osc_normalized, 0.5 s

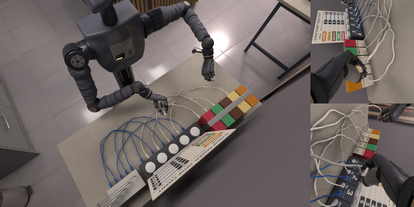R 454 54 1000, 84 -15 -51, 17 99 -1, 4, tips 15 33 124, 16 60 126, 7 45 63, -10 43 56, -22 42 51. L 416 438 1003, 54 31 -79, -50 87 1, 3, tips 16 -35 124, 16 -60 126, 7 -45 62, -10 -43 55, -22 -42 50. Base. Camera 718 -151 1937, -34 18 -92, 52 85 -2

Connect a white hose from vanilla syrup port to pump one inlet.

[0.367, 0.439, -0.181, 0.019, 0.121, 0.317, 1.00, 0.006, 0.032, -0.012, 0.007, -0.033, -0.012, 0.000, 0.000, 0.000, 0.000, 0.000, 0.000, 0.000, 0.000, 0.000, 0.412, 0.035, -0.182, 0.099, -0.304, -0.466, 1.00, 0.003, -0.007, -0.005, 0.003, 0.004, -0.005, 0.000, 0.000, 0.000, 0.000, 0.000, 0.000, 0.000, 0.000, 0.000, 0.000, 0.000, 0.000]
